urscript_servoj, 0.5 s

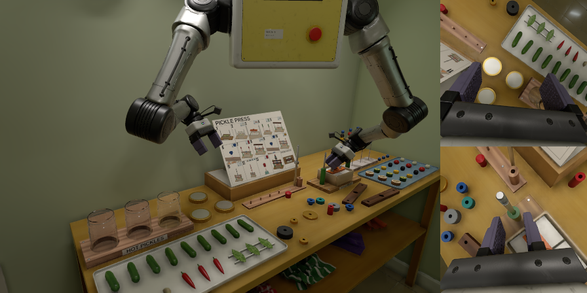R joints -10 35 -9 76 84 -73 70, 297 -350 121, -1 70 -71, 100 2 0, 32. L joints -41 21 1 135 53 -104 76, 93 214 280, -35 -51 -79, -84 55 2, 94. Torso joints 741. Base. Camera -874 232 594, 95 -5 -31, -5 -100 0
servoj([-0.1683, 0.6155, -0.1532, 1.3256, 1.4650, -1.2797, 1.2149]) # right
rq_move(168) # right
servoj([-0.7163, 0.3749, 0.0205, 2.3492, 0.9295, -1.8144, 1.3315]) # left
rq_move(0) # left
set_torso([0.741])
set_base([0.000, 0.000, 0.0000])

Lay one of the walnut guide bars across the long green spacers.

servoj([-0.2537, 0.7414, -0.1555, 1.3885, 1.3634, -1.2579, 1.1414]) # right
rq_move(109) # right
set_base([0.000, 0.000, 0.0001])
